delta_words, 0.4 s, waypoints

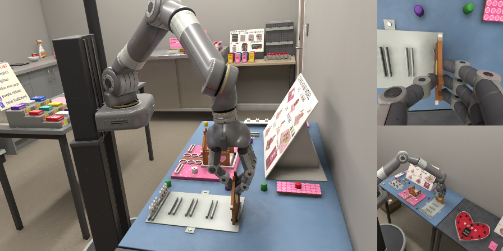R 88 441 736, 10 99 -3, 96 -10 -27, 3, tips 0 -15 176, 30 11 178, 0 10 178, -30 11 178. Base. Camera 546, -3 34 94, 100 9 0

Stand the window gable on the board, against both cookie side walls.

R up 16 away 2 ccw 1 close 3t500514493i500494497m500494497r500493497 B500500500
